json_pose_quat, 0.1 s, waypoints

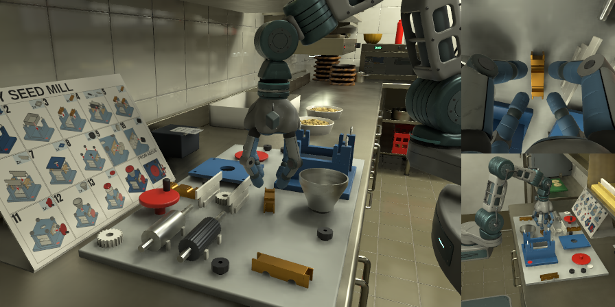R 486 44 936, 0 0 -100, 87 -50 0, 43, tips 0 -32 158, 31 0 158, 0 31 157, -31 0 158. Base. Camera 308 717 1199, 35 -89 -30, -93 -37 1
{"arm": {"position": [0.486, 0.044, 0.936], "rotation": [0.002, -0.865, -0.501, 0.001], "gripper": 0.043, "thumb": [0.000, -0.032, 0.158], "index": [0.031, 0.000, 0.158], "middle": [0.000, 0.031, 0.157], "ring": [-0.031, 0.000, 0.158]}, "base": [0.000, 0.000, 0.000]}

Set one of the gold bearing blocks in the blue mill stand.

{"arm": {"position": [0.485, 0.044, 0.934], "rotation": [0.002, -0.865, -0.502, 0.000], "gripper": 0.044, "thumb": [0.000, -0.032, 0.157]}}
